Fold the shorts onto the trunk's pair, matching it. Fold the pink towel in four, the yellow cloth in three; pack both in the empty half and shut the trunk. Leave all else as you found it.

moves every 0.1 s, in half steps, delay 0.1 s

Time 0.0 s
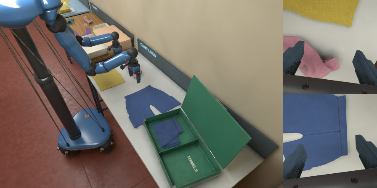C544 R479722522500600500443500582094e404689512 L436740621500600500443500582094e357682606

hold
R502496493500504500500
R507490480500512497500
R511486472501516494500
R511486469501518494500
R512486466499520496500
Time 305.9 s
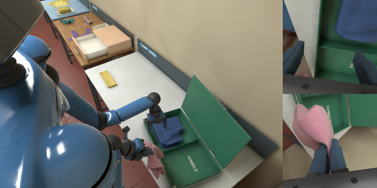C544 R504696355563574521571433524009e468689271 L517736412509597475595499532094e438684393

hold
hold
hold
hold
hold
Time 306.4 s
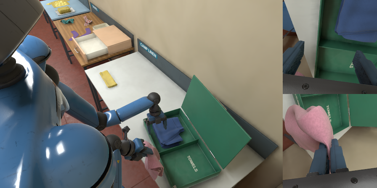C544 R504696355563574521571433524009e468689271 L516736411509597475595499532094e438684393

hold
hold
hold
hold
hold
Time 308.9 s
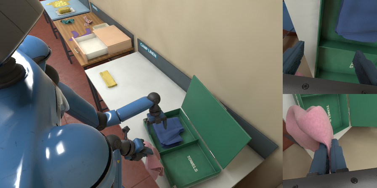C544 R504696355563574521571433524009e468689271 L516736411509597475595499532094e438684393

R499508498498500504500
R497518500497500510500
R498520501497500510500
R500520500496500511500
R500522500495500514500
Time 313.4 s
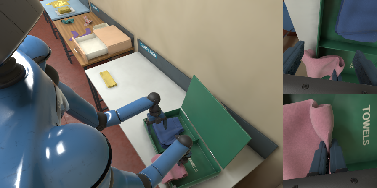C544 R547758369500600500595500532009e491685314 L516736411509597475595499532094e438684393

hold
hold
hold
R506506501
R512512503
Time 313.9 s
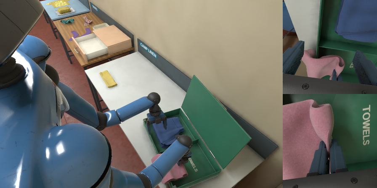C544 R547758369500600500595500532009e491685314 L516736411509597475595499532094e438684393

R516516505
R520518507
R524516509
R526516508
R526512508
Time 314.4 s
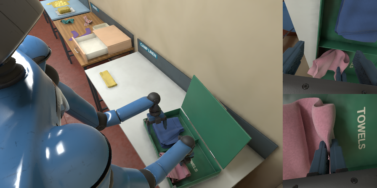C544 R552762371500600500595500532009e496682318 L516736411509597475595499532094e438684393

R524508509
R522506509
R518504507
R510502503
hold
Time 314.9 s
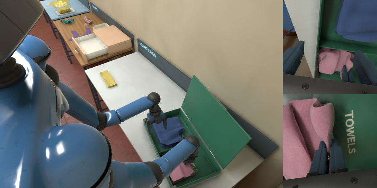C544 R559765373500600500595500532009e503677323 L516736411509597475595499532094e438684393

hold
hold
hold
R500498500500500503500 B503499500
B510497500
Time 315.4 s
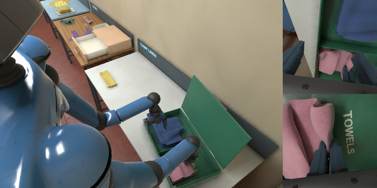C544 R559765373501600500595499532009e503677323 L516736411509597475595499532094e438684393

B518495500
B523494500
B526493500
B526493500
B522493500
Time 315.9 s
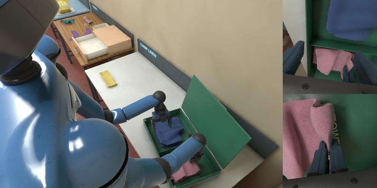C544 R568765377500600500595500532009e513676327 L526736415509597475595499532094e448684397

B516495500
B509498500
hold
hold
R497498500
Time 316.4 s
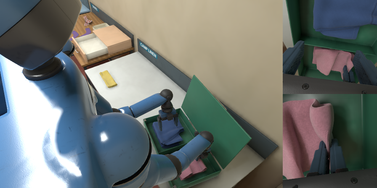C544 R576765379499600500595501532009e521676329 L534736417509597475595500532094e455684399

hold
hold
L503502490498492501460
L501502482497486502460
L499502478497484502460
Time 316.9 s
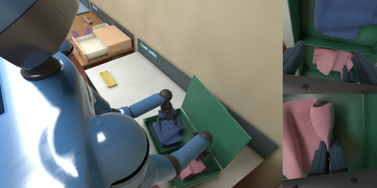C544 R576765379500600500595500532009e521676329 L534736417509596475594500534094e455684399

L499502478498482501500
L500502477497480502460
L502504476497480502460
L502506473497478502460
L504506472495476504467
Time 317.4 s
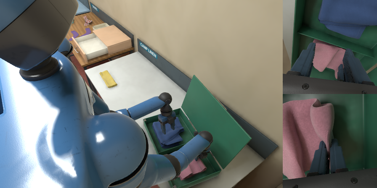C544 R576765379500600500595500532009e521676329 L534737410511596475587503550047e453685396

L503506470495476504500
L503508470495474504500
L504508469495472504500
L506508465495472504500
L509510466495470504500
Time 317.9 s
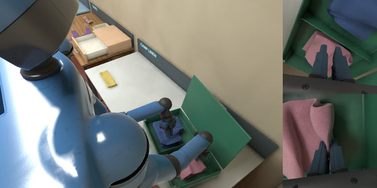C544 R576765379500600500595500532009e521676329 L535739402514595474571508569014e450686394

L509510466495468504500
L512512466495466504500
L513512465494466505500
L513512465492466503500
L515512466492466503500
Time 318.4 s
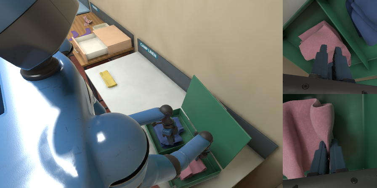C544 R576765379500600500595500532009e521676329 L538742393519595474546515588014e449687391

L516514468492466503500
L519514468492468503500
L517514467494468505500
L517514470494468505500
L515514471492470503500
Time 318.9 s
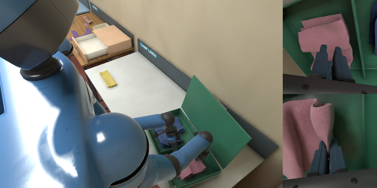C544 R576765379500600500595500532009e521676329 L543746383523594475515522596014e450687388

L514514472494470502500
L515516474494472502500
L516516475494474502500
L518516477495474504500
L515518476495476504500
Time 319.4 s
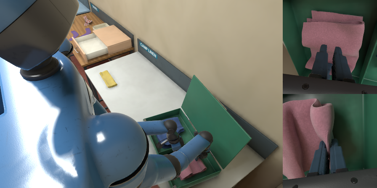C544 R576765379500600500595500532009e521676329 L547751376527593476487528595014e452686386

L513518478494478502500
L514518479496482501500
L514520482498490501500
L513524480
L513530480
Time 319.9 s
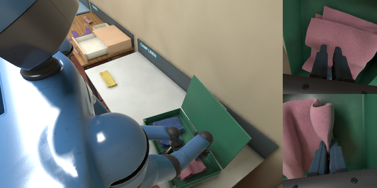C544 R576765379500600500595500532009e521676329 L551756370529593478470531590014e456685384

L512528483
L507518490
hold
hold
hold
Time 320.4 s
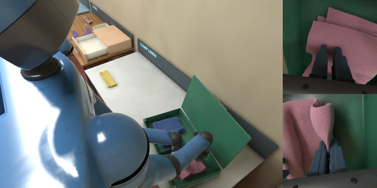C544 R576765379500600500595500532009e521676329 L554762366529593478470531590014e461683383

hold
L499504498
L498508497
L498510497
L496510498
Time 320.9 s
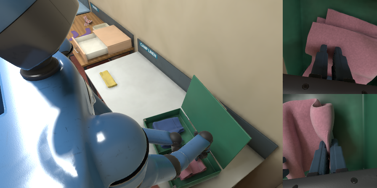C544 R576765379500600500595500532009e521676329 L553763366529593478470531590014e461683383

L494510499
L493514498
L493516498500498500500
L493514498
L490516497
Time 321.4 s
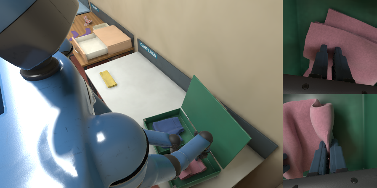C544 R576765379500600500595500532009e521676329 L552767365529593478469531590014e461683383

L490518497
L489514496
L489508496
L485504496
L484504495
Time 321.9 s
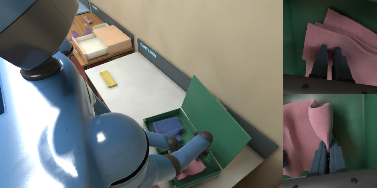C544 R576765379500600500595500532009e521676329 L550770364529593478469531590014e459683383

L484504495
L486502495
L486502495
L488504497
hold
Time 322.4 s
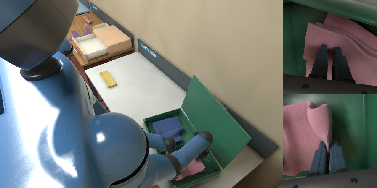C544 R576765379499600500595501532009e521676329 L546770363530593478469531590014e455685382

hold
L496502498
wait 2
R503502500
R504506502
R507510502
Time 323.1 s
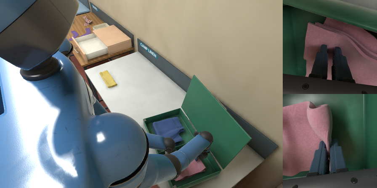C544 R576766379499600500595501532009e521676330 L546770363530593478469531590014e454685382

R507510502
R508510501
R508512501
R507510502
R507508502500500497500
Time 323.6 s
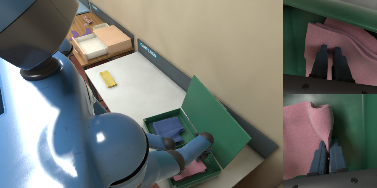C544 R577769379499600500595501532010e525673332 L546770363530593478469531590014e454685382

hold
hold
hold
R500500500500500500500
hold
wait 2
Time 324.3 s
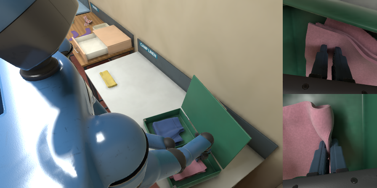C544 R578769379498600500595502532010e526672333 L546770363530593478469531590014e454685382

R503500500502500499535 L496492498
L494478499
R500502500 L493462500
L489450506
L486444508
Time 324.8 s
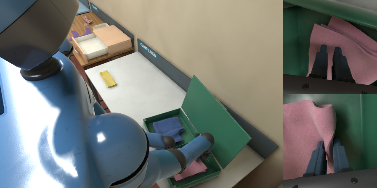C544 R578769380499600500595501532024e526672333 L544764363529593478469531590014e451686383

L484444509
L484444515
L483446518
L483452518
L484464515
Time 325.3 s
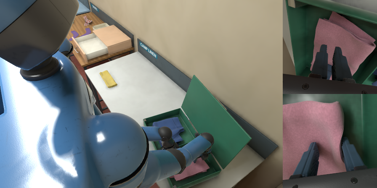C544 R578769380499600500595501532045e526672333 L540749367529593478469531590014e443689384

L490482510
hold
L500500500
hold
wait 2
R501482502499500498515 L498496507501500502540
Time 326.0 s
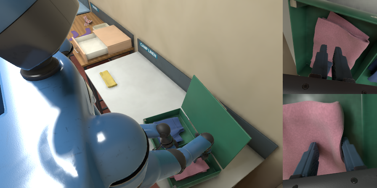C544 R578769380499600500595501532045e526672333 L538745369529593478469531590014e441689385

R504464502 L494494512501500502540
R501458502 L492492516502500503540
R500458500 L492494516502500503540
R500462500 L493494518502498503528
R500466500500498500500 L493494518502498503500
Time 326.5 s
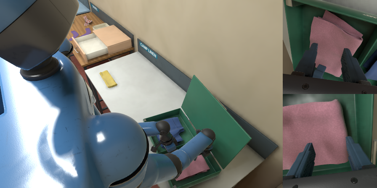C544 R578760380500600500595500532060e522675330 L536744373527594480468528590054e441689385

R499470498500488500500 L494492519504498505500
R496472498500478500500 L493492520502500506500
R492472496500474500500 L491492522502500506500
R488472494500474500500 L490492523504498505500
R483474490500472500500 L491492524504498505500
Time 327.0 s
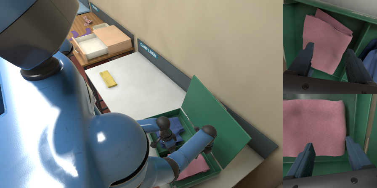C544 R577752379500600500588500547060e519678327 L534742378523596482466525591060e441689386

R480474490500468500500 L490494527504498505500
R476476488498468501500 L492492529504498505500
R476478488498466501500 L490492530505498506500
R476482488500466500500 L490494530505498506500
R476486488500464500500 L491494532505498506500
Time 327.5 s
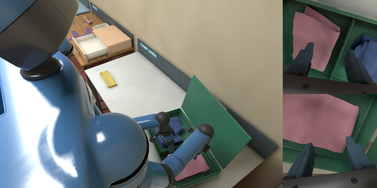C544 R571744376500600500567500574060e512683321 L531740387518598487463519591060e442689387

R477486490500464500500 L491494532505498506500
R477486490500464500500 L491494532503498508500
R477488490501462502500 L493494533503498508500
R477488490498462501500 L493494533504496505500
R477488490498464501500 L493496533504496505500
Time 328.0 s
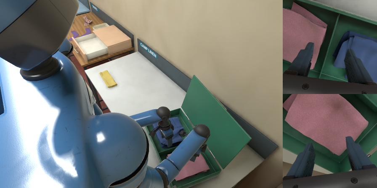C544 R565741373500600501540499592060e507685318 L530738395512599490460514591060e444689388

R477490490500464500500 L493496533505496506500
R477490490500466500500 L494496532505496506500
R477492490500468500500 L493496530504496505500
R480492490500468500500 L495496529504496505500
R480494490498468501500 L497496530504496505500
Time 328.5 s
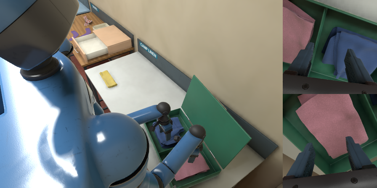C544 R559738371500600500508500600060e503687314 L528737404508599494456509589060e445688390

R481494492500470500500 L496496528504496505500
R481494492500472500500 L495498526504498505500
R481496492500474500500 L496498525504498505500
R484496492500476500500 L498498524502498503500
R484498492500478500500 L498498521502498503500
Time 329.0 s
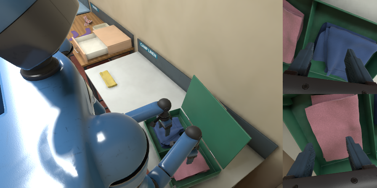C544 R553737368500600500478500598060e498689310 L527737412503600497453504588060e448687392

R484498492500478500500 L497498520502496503500
R485498494498480501500 L499498518502496503500
R485498494498480501500 L499498518502498503500
R486498495500480500500 L499500518502498503500
R488500494500484500500 L498500517
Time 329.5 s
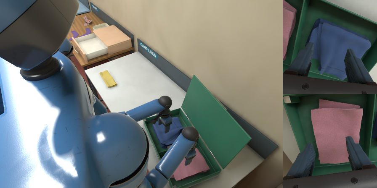C544 R549737366500600500459500591060e495689308 L526737418500600499451501587060e450686394

R492500496500490500500 L500498510
L500498503
L500500500501500502500
hold
hold
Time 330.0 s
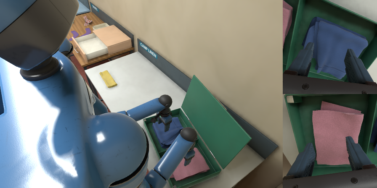C544 R548737366500600500455500589060e495690307 L526736419499600500450500587060e451686394

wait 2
B500501500
B500504500
B500508500
B501512500
B501516500
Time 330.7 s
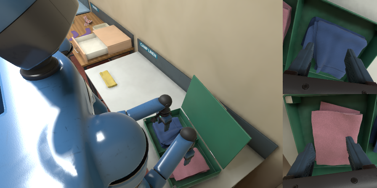C544 R547737367500600500455500589060e494690309 L526736420499600500450500587060e450686396

R498498504500500500500 B501521500
B501525501
B501528501
B501532500
R500500500 B502536500
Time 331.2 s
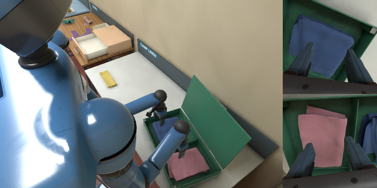C544 R541736378500600500455500589060e488690319 L519737431499600500450500587060e444686406

B502539500
B502542501
B502545501
B503548501
B503552500
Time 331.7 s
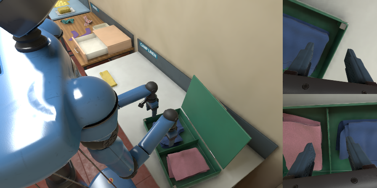C544 R529737397500600500455500589060e476689338 L507737450499600500450500587060e432686425

B502554500
B502556501
B503558501
B503560501
B503562501
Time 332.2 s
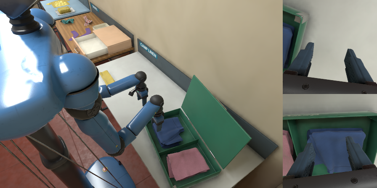C544 R513737423500600500454500589060e460689364 L491736476499600500450500587060e416686451

B503563501
B503564500
B503565500
B503566501
B503566501
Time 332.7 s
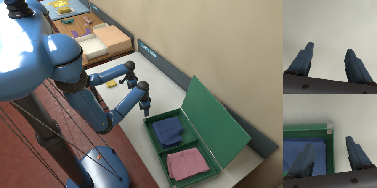C544 R494737453500600500454500589060e441689394 L472737506499600500450500586060e397686481

B503566501
B503565501
B503565501
B503564501
B503563501
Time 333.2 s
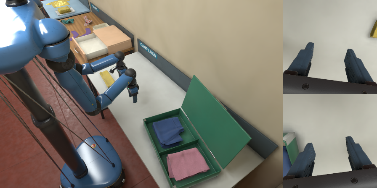C544 R475737484500600500454500589060e422689425 L452737537499600500449500586060e377686512

B503562500
B503561500
B503559501
B503557501
B502555501
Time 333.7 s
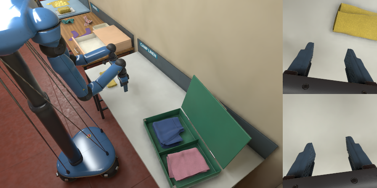C544 R454737516500600500454500589060e400689460 L432737569499600500449500586060e355686546

B502552501
B502549500
B502546500
B502543501
B502540501
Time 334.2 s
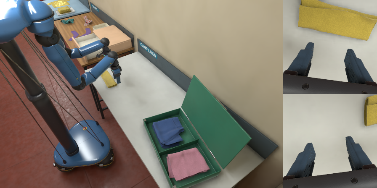C544 R441737538500600500454500589060e388689478 L418737591499600500449500586060e343686564

B502536500
B502533500
B502529500
B501526500
B501521501
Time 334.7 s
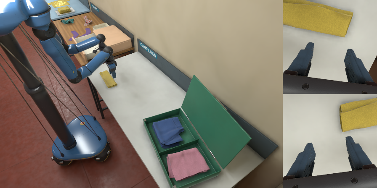C544 R430737555500600500453500588060e378689495 L407737608499600500449500586060e333686581

B501517501
B501513500
B500510500
B500505500
hold
